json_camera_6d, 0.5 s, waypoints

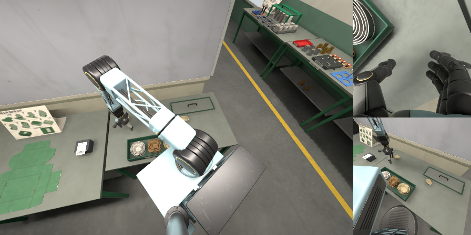R -464 83 1202, -2 53 85, -84 -47 27, 84, tips 0 -55 176, 30 52 178, 0 52 178, -30 52 178. Base. Camera 1185, 0 -53 -85
{"arm": {"position": [-0.464, 0.083, 1.202], "rotation": [-0.541, 0.707, -0.455, -0.841, -0.466, 0.275], "gripper": 0.084, "thumb": [0.000, -0.055, 0.176], "index": [0.030, 0.052, 0.178], "middle": [0.000, 0.052, 0.178], "ring": [-0.030, 0.052, 0.178]}, "base": [0.000, 0.000, 0.000]}

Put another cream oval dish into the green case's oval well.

{"arm": {"position": [-0.523, 0.002, 1.253], "rotation": [-0.916, 0.337, -0.218, -0.401, -0.784, 0.474], "gripper": 0.083, "thumb": [0.000, -0.054, 0.176], "index": [0.030, 0.052, 0.178], "middle": [0.000, 0.052, 0.178], "ring": [-0.030, 0.052, 0.178]}, "base": [0.000, 0.000, 0.000]}
